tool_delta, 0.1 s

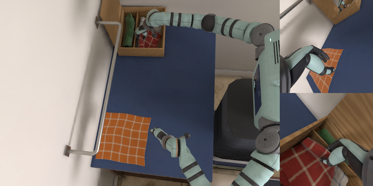R -105 1309 900, 8 100 3, -99 7 12, 9, tips 13 30 103, 18 50 105, 4 51 105. L -21 1242 288, -10 99 9, 73 14 -66, 28, tips 13 -19 105, 18 -59 105, 3 -60 105. Base. Camera 1364, -8 92 38, 100 9 0

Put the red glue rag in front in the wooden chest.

R500502497497500500510t500493501i500504501m500503501 L500500500500500500499t500500500i500499500m500500500 B500500500
